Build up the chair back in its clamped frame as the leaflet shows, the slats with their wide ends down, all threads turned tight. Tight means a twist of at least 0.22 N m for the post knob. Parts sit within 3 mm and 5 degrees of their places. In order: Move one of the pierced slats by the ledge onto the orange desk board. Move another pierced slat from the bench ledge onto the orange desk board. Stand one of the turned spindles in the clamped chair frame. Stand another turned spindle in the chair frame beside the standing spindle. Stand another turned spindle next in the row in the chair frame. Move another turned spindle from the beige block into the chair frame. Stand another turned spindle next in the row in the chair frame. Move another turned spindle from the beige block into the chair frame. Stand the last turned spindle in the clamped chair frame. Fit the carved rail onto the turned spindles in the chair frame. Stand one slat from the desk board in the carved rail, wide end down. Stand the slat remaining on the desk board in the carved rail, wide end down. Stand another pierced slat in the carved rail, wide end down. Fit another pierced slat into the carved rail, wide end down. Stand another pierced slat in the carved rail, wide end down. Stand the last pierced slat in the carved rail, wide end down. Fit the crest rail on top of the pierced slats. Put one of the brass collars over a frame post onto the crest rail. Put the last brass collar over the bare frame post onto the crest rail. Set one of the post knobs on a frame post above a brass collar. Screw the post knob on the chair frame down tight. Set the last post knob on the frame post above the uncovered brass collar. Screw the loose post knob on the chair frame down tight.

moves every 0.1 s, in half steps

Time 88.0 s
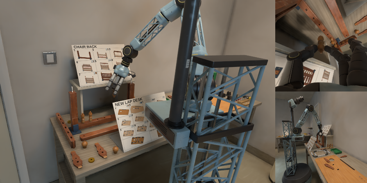C520 R460617563464593496486491401018t500478675i530594676m500519677r470595676e566470539

R450562450503504497500e431524520
R449562458503504499500e424526517
R448564468503506499500e419528513
R446566474503506499500e411532510
R445564476504506499500e409534503
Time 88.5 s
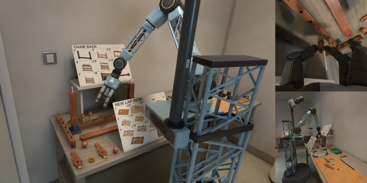C520 R445635553465594500482493402018t500478675i530594676m500519677r470595676e544478544

R446562478e411532493
R454556481503504499500e413528483
R459550483503506499500e420522475
R471540487e433518474
R483534494502502501500e449514477
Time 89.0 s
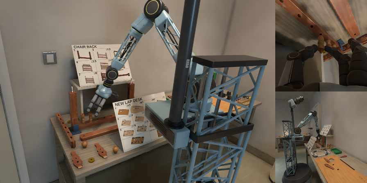C520 R434649548466594503479495402018t500478675i530594676m500519677r470595676e523486541

R492520499
R498508499
hold
hold
hold
R500504500
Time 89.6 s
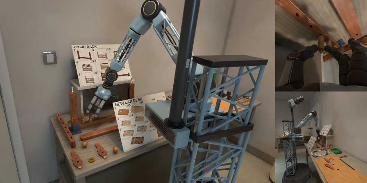C520 R434651548466594503479496402018t500478675i530594676m500519677r470595676e519487539

R500506500
R499508497
R501508498
R500508500
R501510503
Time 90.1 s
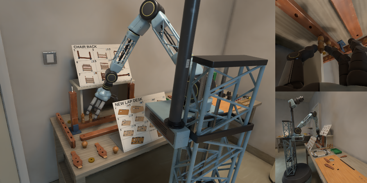C520 R433653548466594503479496402018t500478675i530594676m500519677r470595676e517488539

R500510500
R500510500
R500510500
R500512500
R500512500
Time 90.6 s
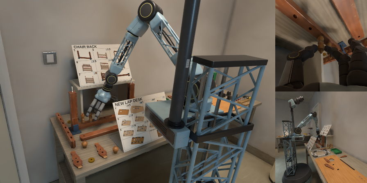C520 R433656548466594503479495402018t500478675i530594676m500519677r470595676e514489538

R500510500
R500500500
hold
R500500500
hold
